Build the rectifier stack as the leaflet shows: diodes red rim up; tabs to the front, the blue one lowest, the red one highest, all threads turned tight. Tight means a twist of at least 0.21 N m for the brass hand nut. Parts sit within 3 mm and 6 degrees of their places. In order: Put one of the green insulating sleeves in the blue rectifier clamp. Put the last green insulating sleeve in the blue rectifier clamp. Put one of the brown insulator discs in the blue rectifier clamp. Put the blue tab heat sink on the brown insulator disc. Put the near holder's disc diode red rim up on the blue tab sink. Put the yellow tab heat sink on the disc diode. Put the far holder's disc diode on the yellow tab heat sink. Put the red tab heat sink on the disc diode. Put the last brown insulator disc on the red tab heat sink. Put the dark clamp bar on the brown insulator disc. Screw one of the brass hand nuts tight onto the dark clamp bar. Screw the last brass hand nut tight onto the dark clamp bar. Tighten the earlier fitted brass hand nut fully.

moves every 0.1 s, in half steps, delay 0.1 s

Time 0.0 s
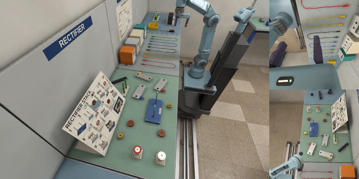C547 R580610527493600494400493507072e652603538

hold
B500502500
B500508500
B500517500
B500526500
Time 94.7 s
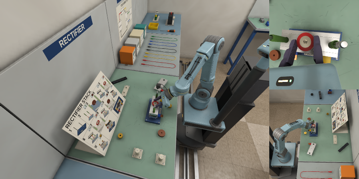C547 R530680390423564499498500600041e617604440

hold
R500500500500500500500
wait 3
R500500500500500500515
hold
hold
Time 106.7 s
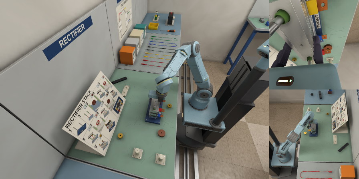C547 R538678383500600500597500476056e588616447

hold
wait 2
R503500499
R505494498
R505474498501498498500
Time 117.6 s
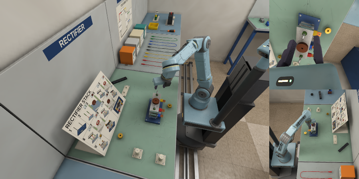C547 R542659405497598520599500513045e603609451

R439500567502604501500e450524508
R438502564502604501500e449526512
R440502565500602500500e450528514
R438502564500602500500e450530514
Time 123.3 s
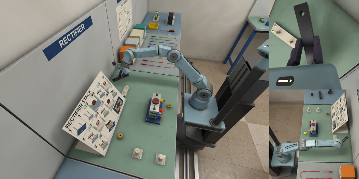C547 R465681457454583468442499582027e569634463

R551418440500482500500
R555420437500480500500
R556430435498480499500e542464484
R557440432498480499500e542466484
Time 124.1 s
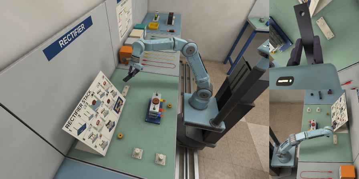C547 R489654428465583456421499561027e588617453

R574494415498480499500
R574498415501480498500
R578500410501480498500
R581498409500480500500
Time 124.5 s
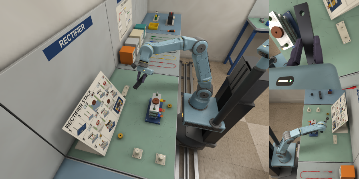C547 R505653410473583452413500549027e600610447

R582500407498478499500
R578506410498478499500
R569514421500482500500
R558518434500484500500
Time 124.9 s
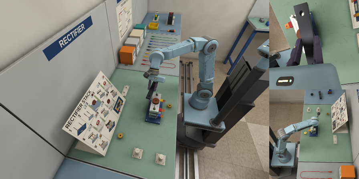C547 R522654389481583447406500534027e610606440

R547520449501486498500
R535520461501490498500
R521512479498494499500
R507502494
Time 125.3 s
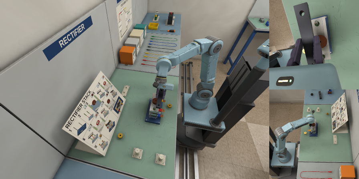C547 R533658377486583446403500525027e614605437

hold
hold
R491500511
R480504524
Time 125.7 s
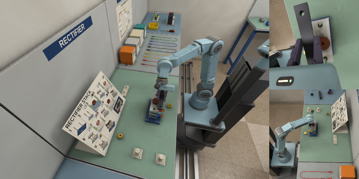C547 R534659376487583446403500524027e615605437

R472508533
R471510535
R478514523
R491516511
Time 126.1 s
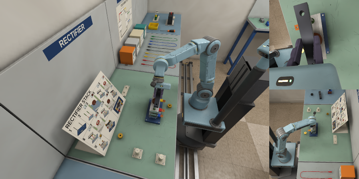C547 R529661383487583446403500524027e611606439

R498518504
R501518503
R502510501
R500502500
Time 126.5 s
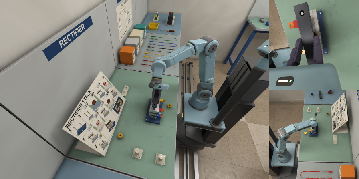C547 R527665384487583446403500524027e609606440

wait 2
R502498501
R502500501
R502504501
R500506500
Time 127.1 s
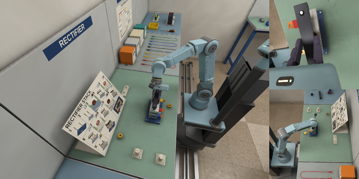C547 R527666384487583446403500524027e609606440

R500504500
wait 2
R501502498
R501500498
hold
R503500499
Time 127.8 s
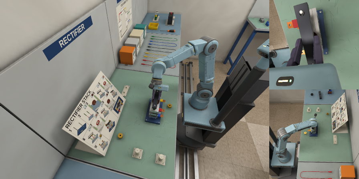C547 R528666384487583446403500524027e609606440

hold
R501496503
R500498504
R498498504
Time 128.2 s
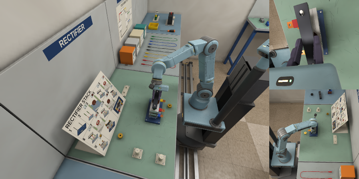C547 R528667384487583446403500524027e609606440

R497498501
hold
R500498500
R502500501
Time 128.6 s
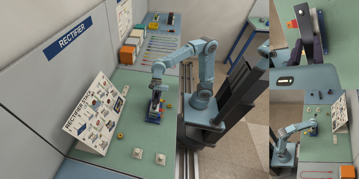C547 R527667384487583446403500524027e609606440

hold
hold
hold
R500502500
R500508500
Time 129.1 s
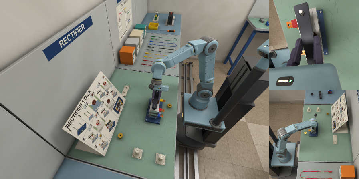C547 R527667384487583446403500524027e609606440

R502510501
R502510501
hold
hold
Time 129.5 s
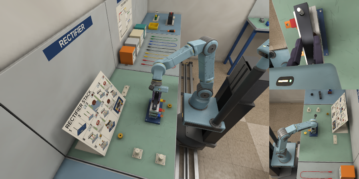C547 R528669384487583446403500524027e608607440

R499502502
hold
hold
R500498500
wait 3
R500500500500500500513
hold
hold
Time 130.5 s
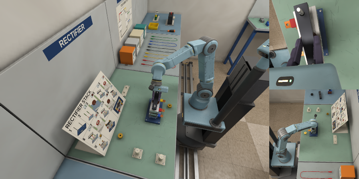C547 R528669384487583446403500524029e608607440

hold
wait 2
R499500502
R498496505500500500505
R501484516503500499500
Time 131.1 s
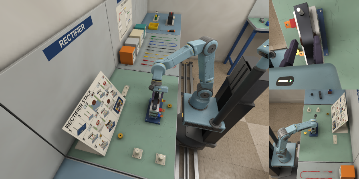C547 R527669384487583446403500524040e608607440

R513474525508500497500
R540478533525500494500
R564490538542496490500
R568498533543482493500
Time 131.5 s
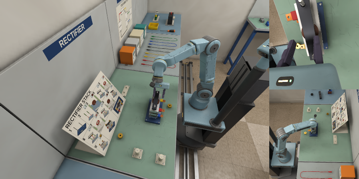C547 R531665389489588453403500524045e613605439

R556502526535464496500
R547502517523438497500
R544502514516416499500
R534502511509408500500
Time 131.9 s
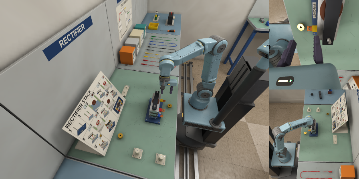C547 R544665395500597476400499497045e619604436

R530500507503406499500
R524500504500404500500
R524500504500402500500
R524500504501404498500
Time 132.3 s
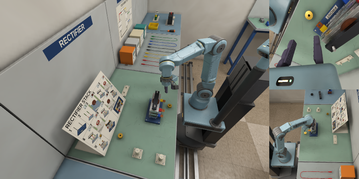C547 R551665397514598485426500433045e618604437

R524502506501406498500
R524502506500404500500
R523500508500404500500
R523498508500404500500
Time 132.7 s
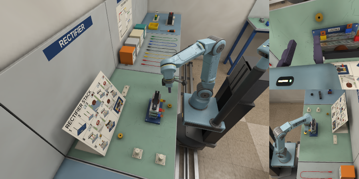C547 R556665398521598498489500401045e617604436

R521500507500404500500
R521500507500406500500
R519500506500404500500
R519498506500404500500
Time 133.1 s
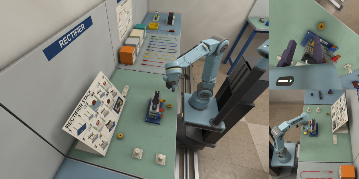C547 R561665400517598512558500418045e622603435

R519500506501404498500
R520500505501402498500
R518500504500400500500
R516504503500398500500e568500476
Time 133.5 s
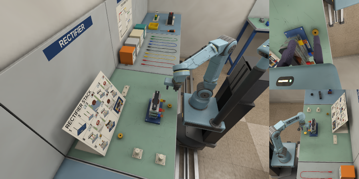C547 R565665401505598521597500478045e632602432

R513512499504396500500e565502479
R503524497507404503500
R494534493510414507500
R482548487512426512500
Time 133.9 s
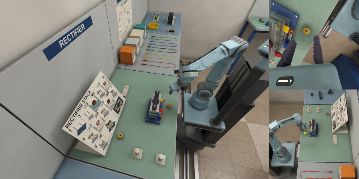C547 R567668401487597521586500551045e644603428

R473560483514432517500
R474556484512444517500
R479544488509460513500
R486526492505478509500
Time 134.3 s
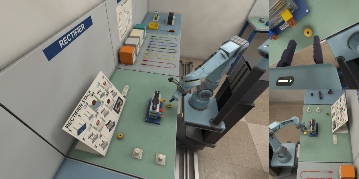C547 R563680398467592519550500587045e644602428

R495508496500492504500
R500500500
hold
R500502500499500497500
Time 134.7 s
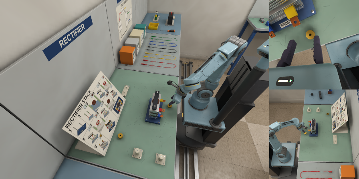C547 R561683397461590517540500592045e643602429

R502512501495500487500
R501524503488500473500
R499538502481500459500
R502546501478500451500
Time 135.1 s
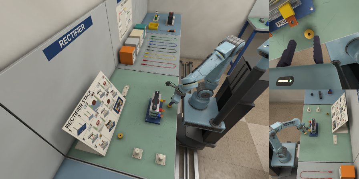C547 R561686397471595513540500592045e638602430

R500546500481502459500
R501540498488502477500
R501534498494500489500
R499530497
